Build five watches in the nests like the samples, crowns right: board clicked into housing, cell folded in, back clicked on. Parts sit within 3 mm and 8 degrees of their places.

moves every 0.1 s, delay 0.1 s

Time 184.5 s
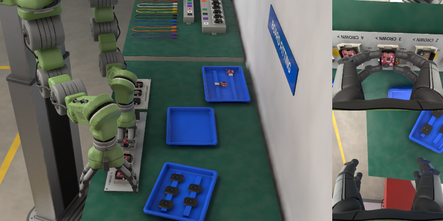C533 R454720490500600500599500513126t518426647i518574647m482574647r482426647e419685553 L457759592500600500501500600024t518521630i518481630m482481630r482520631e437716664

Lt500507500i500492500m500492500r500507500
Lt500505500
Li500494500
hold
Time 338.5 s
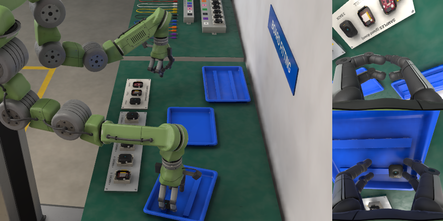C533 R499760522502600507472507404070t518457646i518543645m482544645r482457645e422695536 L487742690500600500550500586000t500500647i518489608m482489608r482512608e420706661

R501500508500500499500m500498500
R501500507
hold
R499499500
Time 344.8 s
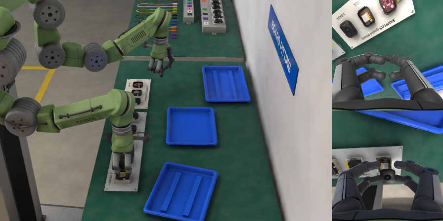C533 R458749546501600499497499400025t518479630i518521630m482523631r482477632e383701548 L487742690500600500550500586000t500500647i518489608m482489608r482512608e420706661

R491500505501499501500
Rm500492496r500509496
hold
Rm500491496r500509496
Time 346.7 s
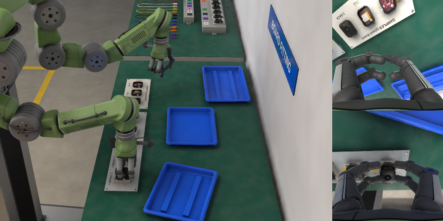C533 R461756547500600500498500400025t518479630i518521630m482523631r482477631e385706548 L487742690500600500550500586000t500500647i518489608m482489608r482512608e420707661

R499505499m500485493
Rr500515492
hold
Rm500484493
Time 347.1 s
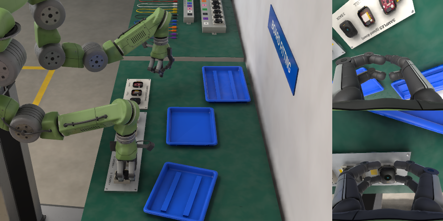C533 R461759547500600500498500400025t518479630i518521630m482523631r482477631e385707548 L487742690500600500550500586000t500500647i518489608m482489608r482512608e420707661

Rr500516492
Rt500494500i500507500m500490493r500509493
Rt500490500i500510500m500494494r500505493
Rm500496494r500504494
Rm500497496r500503496
Rm500498497r500502498
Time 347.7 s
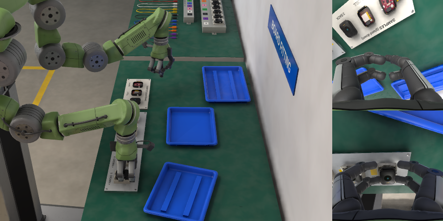C533 R461759547500600500498500400042t518471630i518529630m482523628r482476628e385707548 L487742690500600500550500586000t500500647i518489608m482489608r482512608e420707661

Rm500499499r500500499
R499497500m500501500r500499500
R499493500m500502501r500498501
R499492499m500504502r500496502
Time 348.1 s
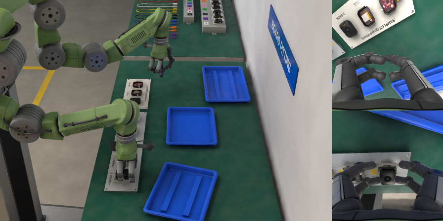C533 R461759547500600500498500400045t518469630i518530630m482524627r482476627e385707548 L487742690500600500550500586000t500500647i518489608m482489608r482512608e420707661

R499493499m500506503r500495503
R499495500r500495503
R499497500
hold
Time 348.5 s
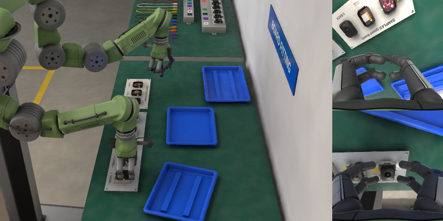C533 R461756547500600500498500400045t518469630i518530630m482529630r482471630e385706548 L487742690500600500550500586000t500500647i518489608m482489608r482512608e420707661

hold
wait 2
R499494499500501500500t500497503i500504503m500504503r500496503
R499489499500504500500
R498490498500512499500
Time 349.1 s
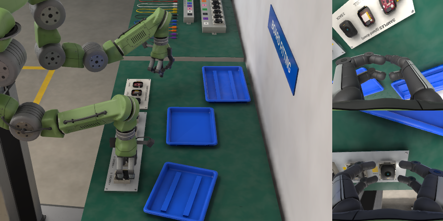C533 R461755547500600500497500400047t518469631i518531631m482531631r482469631e385705548 L487742690500600500550500586000t500500647i518489608m482489608r482512608e420707661

R497493498500520498500
R496497497499528497500
R495500496499535497500
R494502496499538497500
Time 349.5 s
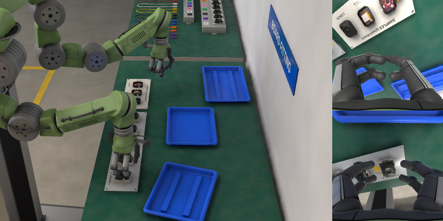C533 R461751547503600499469500405052t518466633i518534633m482534633r482466633e384706548 L487742690500600500550500586000t500500647i518489608m482489608r482512608e420707661

R495501496498539498500
R495501496497540498500
R495501497497540498500
R495501497497538498500
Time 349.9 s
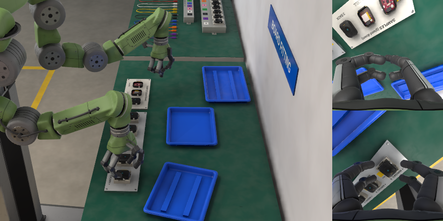C533 R459752545505600494421500439052t518466633i518534633m482534633r482466633e381710548 L487742690500600500550500586000t500500647i518489608m482489608r482512608e420707661

R496501497497534499500
R497501497498528500500
R497501497498522500500
R497500498499515500500
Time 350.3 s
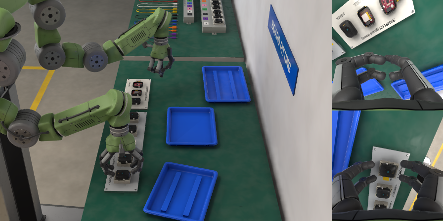C533 R457753543502599488401500486052t518466633i518534633m482534633r482466633e382712548 L487742690500600500550500586000t500500647i518489608m482489608r482512608e420707661

R498499499499508500500
R499499499499504500500
R499500500500501500500
R499500500
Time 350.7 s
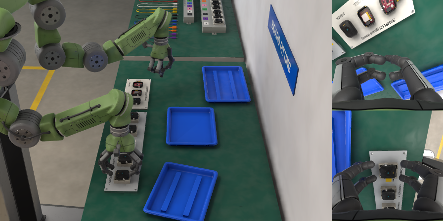C533 R457753543500599486400500502052t518466633i518534633m482534633r482466633e383712548 L487742690500600500550500586000t500500647i518489608m482489608r482512608e420707661

hold
hold
R499504500
R499509500
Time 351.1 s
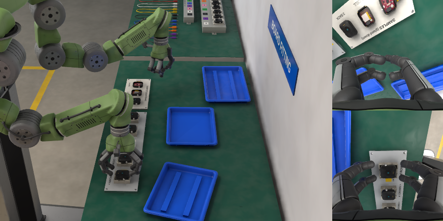C533 R457753543500599486400500502052t518466633i518534633m482534633r482466633e383712548 L487742690500600500550500586000t500500647i518489608m482489608r482512608e420707661

R499512499
R499513499
R499511500
R499507500
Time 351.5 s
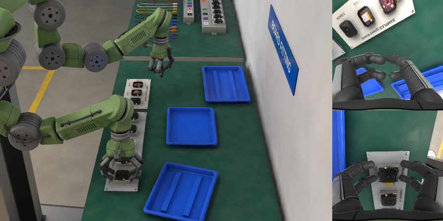C533 R457759543499599486400500502052t518466633i518534633m482534633r482466633e382715548 L487742690500600500550500586000t500500647i518489608m482489608r482512608e420707661

R499503500
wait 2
Rt500503497i500497497m500497497r500503497
Rt500505497i500495497m500495497r500505497
Ri500495498
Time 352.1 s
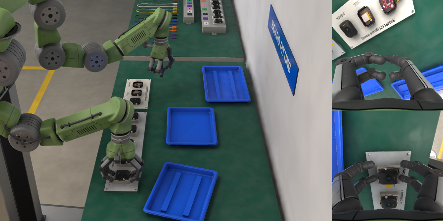C533 R457760543500599486400500502051t518467633i518534633m482533633r482467633e382716548 L487742690500600500550500586000t500500647i518489608m482489608r482512608e420707661

Rt500501500i500498500m500498500r500502500
Rt500501499i500497499m500497499r500503499
Rt500501500i500499500m500499500r500501500
Rm500499500
Rm500499500
Rr500501500
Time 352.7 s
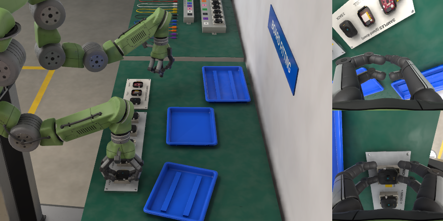C533 R457760543500599486400500502041t518472630i518528631m482529631r482471631e382716548 L487742690500600500550500586000t500500647i518489608m482489608r482512608e420707661

Rm500498500
hold
Rt500497500i500503500m500501500r500498500
Rt500495503i500506503m500505504r500495503
Rm500506503r500494503
Rt500497502i500503502r500496502
R499499499m500501500r500499500
R499495499
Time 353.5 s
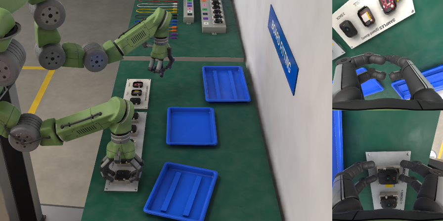C533 R457760543500599486400500502051t518467633i518534633m482534634r482466634e382716548 L487742690500600500550500586000t500500647i518489608m482489608r482512608e420707661

R499490500
R499486500
R499485499
R499488500
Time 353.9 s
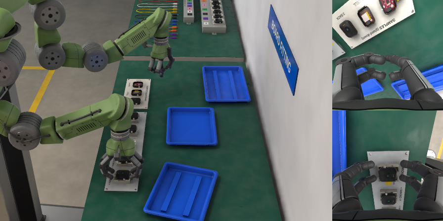C533 R457756543500599486400500502052t518466633i518534633m482534633r482466633e382714548 L487742690500600500550500586000t500500647i518489608m482489608r482512608e420707661

R499492500
hold
hold
hold
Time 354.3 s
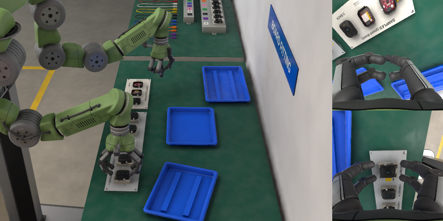C533 R457753543500599486400500502052t518466633i518534633m482534633r482466633e383712548 L487742690500600500550500586000t500500647i518489608m482489608r482512608e420707661

R499499499
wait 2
Rt500503497i500497497m500497497r500503497
Rt500509497i500492497m500491497r500509497
Rt500512498i500489498m500488498r500512498
Ri500489499m500490499r500511499
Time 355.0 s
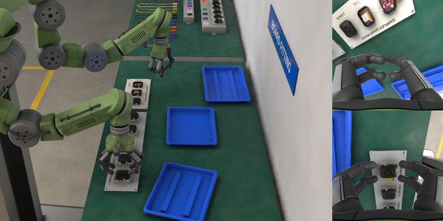C533 R457752543500599486400500502041t518472631i518529631m482529631r482471631e383712548 L487742690500600500550500586000t500500647i518489608m482489608r482512608e420707661

Rt500507500i500495500m500495500r500505500
Ri500495500m500495500r500504500
Rt500499499i500498499m500498499r500501499
Rt500497500i500498500m500498500r500502500
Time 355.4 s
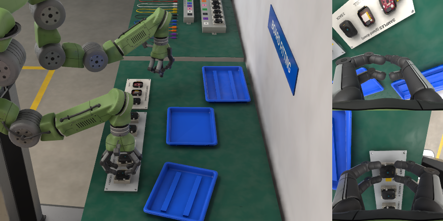C533 R457752543500599486400500502024t518481631i518521631m482521631r482479630e383712548 L487742690500600500550500586000t500500647i518489608m482489608r482512608e420707661

Rm500499500r500501500
Rt500501500i500496499m500496499r500504499
Ri500499500m500499500r500501500
Rt500503499i500498499m500498499r500502499
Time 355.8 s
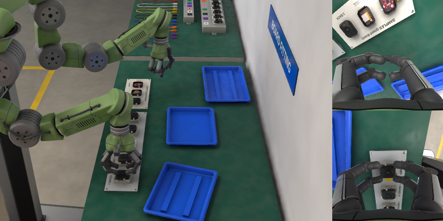C533 R457752543500599486400500502024t518479630i518518630m482518630r482482630e383712548 L487742690500600500550500586000t500500647i518489608m482489608r482512608e420707661

R499500500t500502501i500501501m500501501r500499501
R499505500502500500500t500501501
R499509499504500499500
R499511499504500499500
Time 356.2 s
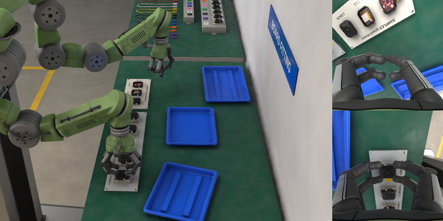C533 R457754543500599488400500502022t518481631i518518631m482519631r482481630e383713548 L487742690500600500550500586000t500500647i518489608m482489608r482512608e420707661

R499511499
R499509499501500500500
R498508500
R498508500
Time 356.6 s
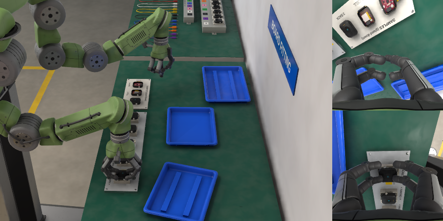C533 R457758543500600491400500502022t518481631i518519631m482519630r482481630e382716548 L487742690500600500550500586000t500500647i518489608m482489608r482512608e420707661

R497511500
R497512500
R497513500
R497513500r500500504
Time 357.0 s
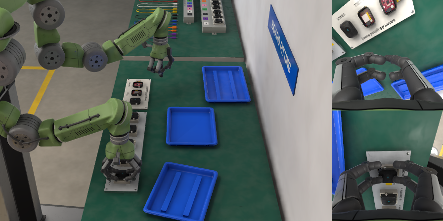C533 R457759543501600492400501502022t518481631i518519631m482519628r482481628e382717548 L486742690500600500550500586000t500500647i518489608m482489608r482512608e420707661

Rm500501505
hold
Rm500501506r500499505
R497512500t500497500i500504500m500504507r500495506
R497507500t500491500i500510500m500512507r500488506
R497500500t500487501i500515502m500521508r500479507
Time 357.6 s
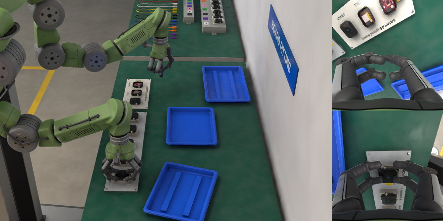C533 R457759543501600493400502502023t518480631i518519631m482519628r482481628e382717548 L486742690500600500550500586000t500500647i518489608m482489608r482512608e420707661

R499488500t500486506i500516508m500530513r500470512
R503478499t500490507m500531512r500470511
R513472499500500500500m500511505r500493504e516478500
R523471499502500500500m500495499r500506499
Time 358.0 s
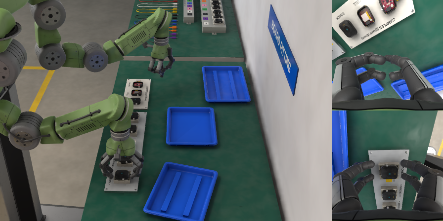C533 R457754543500600492400500502056t518464636i518537637m482545641r482455640e383713548 L487742690500600500550500586000t500500647i518489608m482489608r482512608e421707661

R533471498503500500500m500490497r500510498
R539473497503500500500m500492498
R538474497503500499500t500499500m500496499r500503499
R533477498503500499500m500498499
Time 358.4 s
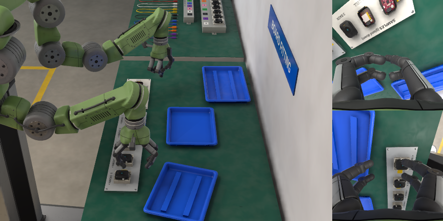C533 R471742543499600496400499502059t518463638i518538639m482540639r482460639e399703547 L487742690500600500550500586000t500500647i518489608m482489608r482512608e420706661

R526481498503500499500
R520484498
R513489499501500499500
R507494500
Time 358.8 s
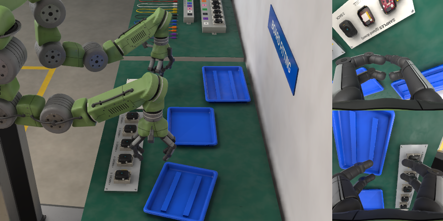C533 R484733542499600499400499502060t518462639i518538639m482538639r482462639e411696546 L487742690500600500550500586000t500500647i518489608m482489608r482512608e420706661

hold
hold
R499499499
hold
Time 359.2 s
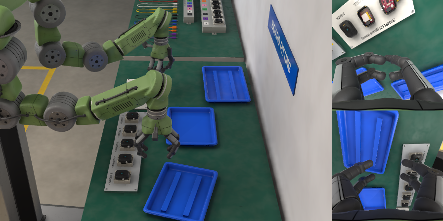C533 R486732542500600500400500502060t518462639i518538639m482538638r482462639e413695546 L487742690500600500550500586000t500500647i518489608m482489608r482512608e420706661

hold
hold
hold
hold
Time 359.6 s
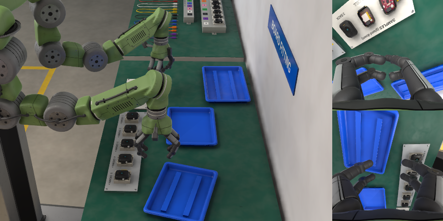C533 R486732542500600500400500502060t518462639i518538639m482538638r482462639e413695546 L487742690500600500550500586000t500500647i518489608m482489608r482512608e420706661

hold
hold
hold
hold
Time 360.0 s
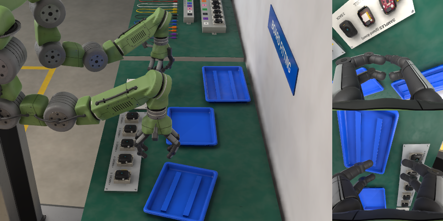C533 R486732542500600500400500502060t518462639i518538639m482538638r482462639e413695546 L487742690500600500550500586000t500500647i518489608m482489608r482512608e420706661

done
